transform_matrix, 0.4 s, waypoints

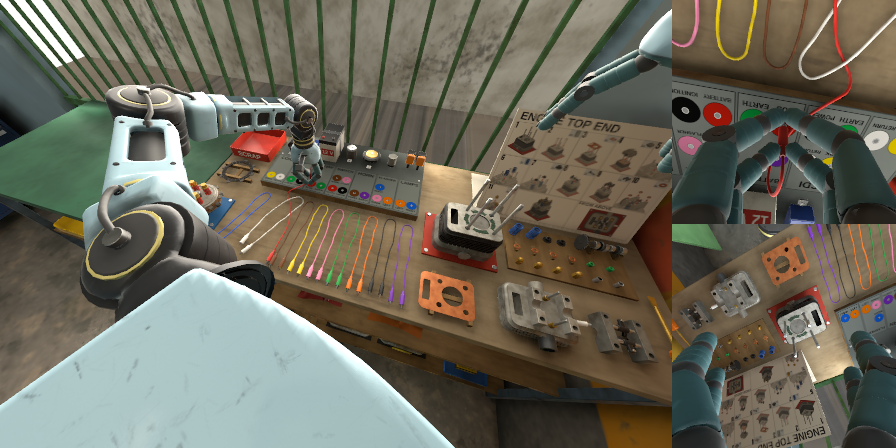R 548 -25 1228, 0 0 -100, 0 100 0, 112, tips 19 -66 131, 19 66 131, -19 66 131, -19 -66 131. L 463 497 886, 5 3 -100, -58 81 0, 0, tips 19 7 130, 19 -6 130, -19 -10 131, -19 9 131. Base. Head 43 54. Camera 108 52 1400, 43 40 -81, 68 -74 0
right matrix: -1.000 0.000 -0.001 0.548 0.000 1.000 -0.002 -0.025 0.001 -0.002 -1.000 1.228; gripper: 0.112; thumb: 0.019 -0.066 0.131; index: 0.019 0.066 0.131; middle: -0.019 0.066 0.131; ring: -0.019 -0.066 0.131
left matrix: -0.813 -0.581 0.046 0.463 -0.580 0.814 0.029 0.497 -0.054 -0.003 -0.999 0.886; gripper: 0.000; thumb: 0.019 0.007 0.130; index: 0.019 -0.006 0.130; middle: -0.019 -0.010 0.131; ring: -0.019 0.009 0.131
base: 0.000 0.000 0.000
head: 0.744 0.938

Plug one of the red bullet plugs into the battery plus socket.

right matrix: -1.000 0.000 0.000 0.548 0.000 1.000 -0.001 -0.024 0.000 -0.001 -1.000 1.228
left matrix: -0.813 -0.581 0.046 0.464 -0.580 0.814 0.029 0.498 -0.054 -0.003 -0.999 0.886; gripper: 0.009; thumb: 0.019 0.012 0.131; index: 0.019 -0.012 0.131; middle: -0.019 -0.012 0.131; ring: -0.019 0.013 0.131
head: 0.739 0.934
